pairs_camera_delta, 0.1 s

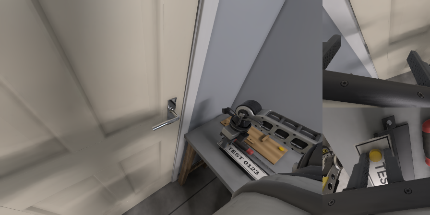R 306 167 555, 1 75 66, 90 -29 33, 25. L -480 104 -61, -23 -13 96, 96 16 25, 110. Base. Head -26 41. Camera 1365, 0 -75 -66

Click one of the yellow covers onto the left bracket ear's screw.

R: position x=+0 y=-2 z=-2 rotation rx=+0.1 ry=+0.0 rz=+0.0 | L: position x=+0 y=+0 z=+0 | head pan=+0.1 tilt=+0.0
